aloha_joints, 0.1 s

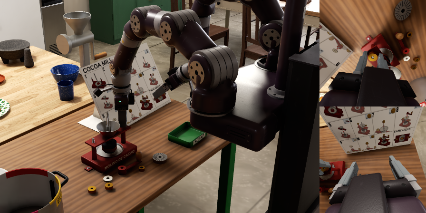R joints -3 36 49 95 0 -46 0, 508 -163 1040, 71 4 -70, 5 -100 -1, 94. L joints -15 64 21 62 0 34 -123, 528 60 984, 0 0 -100, -66 75 0, 33. Torso joints 939. Base. Camera -499 1088 1786, 57 -69 -45, -77 -64 0
[-0.269, 1.110, 0.359, 1.085, 0.003, 0.586, -2.148, 0.35, -0.060, 0.636, 0.851, 1.664, 0.006, -0.802, 0.007, 1.00, 0.939, 0.000, 0.000, 0.000]

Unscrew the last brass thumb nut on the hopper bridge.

[-0.268, 1.112, 0.358, 1.081, 0.003, 0.590, -2.437, 0.35, -0.060, 0.636, 0.851, 1.664, 0.006, -0.802, 0.007, 1.00, 0.939, 0.000, 0.000, 0.000]
